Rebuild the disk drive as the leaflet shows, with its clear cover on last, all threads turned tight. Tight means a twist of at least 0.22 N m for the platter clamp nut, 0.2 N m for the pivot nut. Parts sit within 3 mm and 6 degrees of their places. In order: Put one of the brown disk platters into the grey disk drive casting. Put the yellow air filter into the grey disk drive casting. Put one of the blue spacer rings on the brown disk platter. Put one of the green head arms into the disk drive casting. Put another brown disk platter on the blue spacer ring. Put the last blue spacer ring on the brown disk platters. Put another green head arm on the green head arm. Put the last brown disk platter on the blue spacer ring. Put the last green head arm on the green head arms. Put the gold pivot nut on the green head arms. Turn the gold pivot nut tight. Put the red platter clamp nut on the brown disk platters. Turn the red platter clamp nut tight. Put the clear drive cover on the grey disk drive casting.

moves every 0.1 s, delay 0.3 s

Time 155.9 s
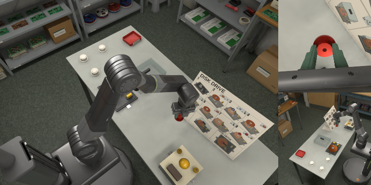C558 R555748371500600500595500532031e485630352

R448493539501452501500
R446494537500452501500
R445495535500452500500
R443497533501452500500
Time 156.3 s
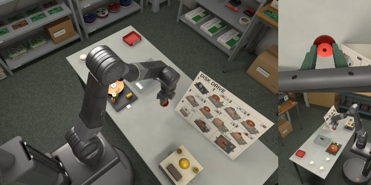C558 R534744390500600500549500587031e471626356

R442498530501452501500
R442500528500452501500
R441503526500452501500
R440506525501455501500
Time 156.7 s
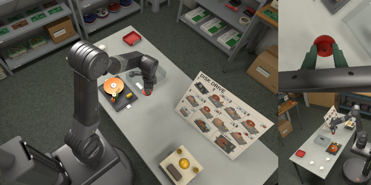C558 R510742406501600500477500597031e458623357

R440510523501459501500
R444516523500469501500
R450521521500479501500
R464520517501489501500
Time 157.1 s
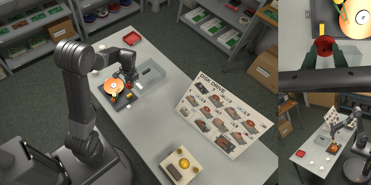C558 R483744417500600500419501559031e448622360

R478516512501496501500
R491509506
hold
hold
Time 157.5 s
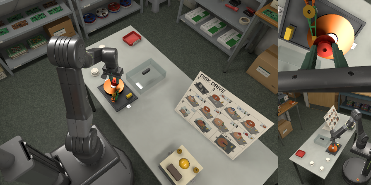C558 R464753426500600499406500534031e442626369

hold
hold
hold
R501500498
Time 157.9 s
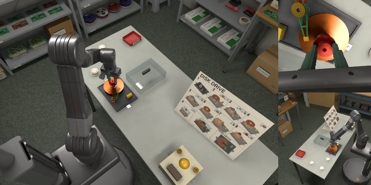C558 R463754427499600500406500534031e442626370

hold
hold
R501499499
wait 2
R500505499
R500511499500500499500
R500511499
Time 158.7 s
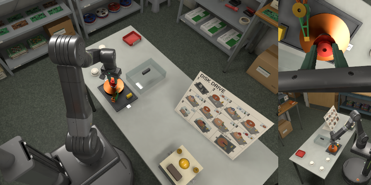C558 R463754427499600500406500534031e443626370

R500509499
R500507499
R500506499
hold
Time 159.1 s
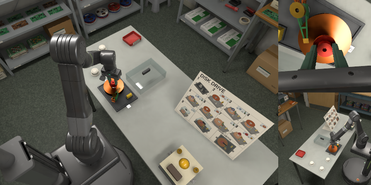C558 R463758427500600500406501534031e443628373

hold
R500500499
hold
R500500499500504500500
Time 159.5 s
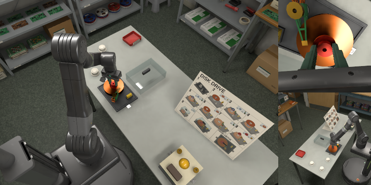C558 R463761427500600500406501534031e443628375

R500500499500525500500
R500500499501547500500
R500500499501556500500
R500500499500558500500
R500500499500559501500
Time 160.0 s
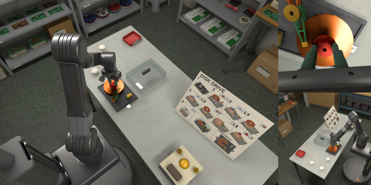C558 R463761427500600500418501558031e443628375

R500500499500559500500
R500500499500558500500
R500500499500558500500
R500500499500559500500
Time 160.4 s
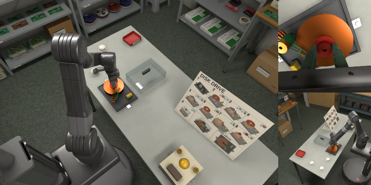C558 R463761427500600500493500600031e443628375

R500500499500559500500
R500500499500558500500
R500500499500558500500
R500500499500559500500
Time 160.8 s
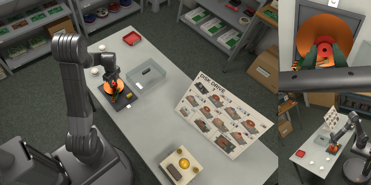C558 R463761427500600500573500568031e443628375

R500500499500559500500
R500500499500558500500
R500500499500558500500
R500500499500559500500
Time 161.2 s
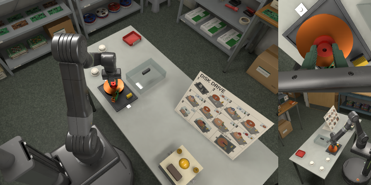C558 R463761427500600500599500486031e443628375

R500500499500559500500
R500500499500558500500
R500500499500558500500
R500500499500559500500
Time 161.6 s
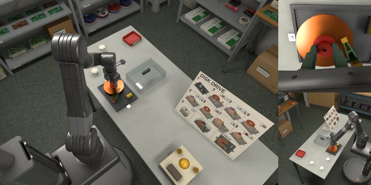C558 R463761427500600500552500414031e443628375

R500500499500559500500
R500500499500559500500
R500500499500558500500
R500500499500558500500
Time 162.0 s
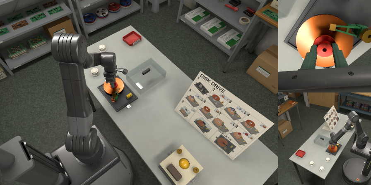C558 R463761427500600500466500406031e443628375

R500500499500555500510
R500500498500535500500
R500499498500510500500
R500499498500480500500
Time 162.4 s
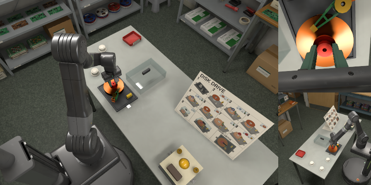C558 R463761427501600500406501466031e443628375

R500499499500456500500
R500499499500446500500
R501500499500444501500
R501500499500444501500
